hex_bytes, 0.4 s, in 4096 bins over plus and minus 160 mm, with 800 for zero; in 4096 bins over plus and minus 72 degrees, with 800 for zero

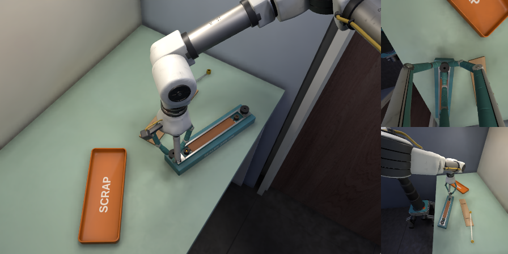R -6 808 478, 0 100 0, -20 0 98, 21, tips 0 -17 199, 14 9 199, -15 9 199. Base. Camera 881, 4 82 58, 100 -5 0

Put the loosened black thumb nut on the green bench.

9656D98257FE7FAC94F6E8008337EE7BF7DB7E58557D67D1800800800
